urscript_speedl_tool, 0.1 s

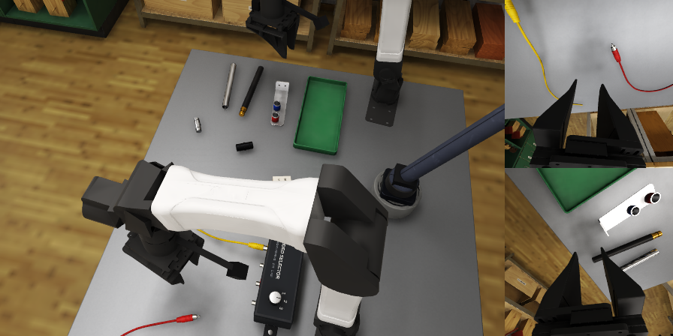R 88 679 769, 4 100 -6, -52 -4 -85, 36. L -112 681 216, -8 100 3, -53 -2 -85, 36. Camera 787, 0 85 53, 100 0 0

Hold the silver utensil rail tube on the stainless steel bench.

speedl(in_tool([-0.093, 0.028, 0.011, -0.12, 0.07, 0.71]), a=5) # right
rq_move(133) # right
speedl(in_tool([-0.152, -0.181, 0.011, 0.04, -0.19, 0.51]), a=5) # left
rq_move(133) # left
